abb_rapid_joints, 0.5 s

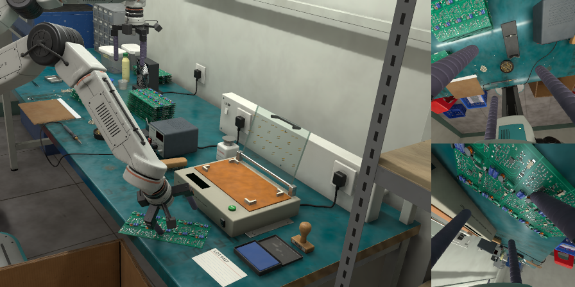R joints 136 36 -52 80 84 -80 -17, 508 -697 34, 50 34 -80, -66 -46 -60, 115. L joints 128 -10 49 39 7 -117 77, 690 -71 295, 0 0 -100, 0 -100 0, 116. Torso joints 566. Camera -51 -1662 748, 53 74 -41, 83 -56 7
T_ROB_R: MoveAbsJ [135.6,35.9,-51.9,80.4,83.9,-79.8,-16.9], vmax, fine, tool0;
T_ROB_R: g_MoveTo 115.5;
T_ROB_L: MoveAbsJ [127.6,-10.1,49.3,38.9,7.0,-117.1,76.6], vmax, fine, tool0;
T_ROB_L: g_MoveTo 116.0;
Set_torso [566.5];

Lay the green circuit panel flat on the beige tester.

T_ROB_R: MoveAbsJ [144.0,35.9,-56.2,95.5,96.1,-67.8,-27.4], vmax, fine, tool0;
T_ROB_R: g_MoveTo 116.0;
T_ROB_L: MoveAbsJ [127.3,-10.4,49.2,38.4,7.1,-117.3,76.7], vmax, fine, tool0;
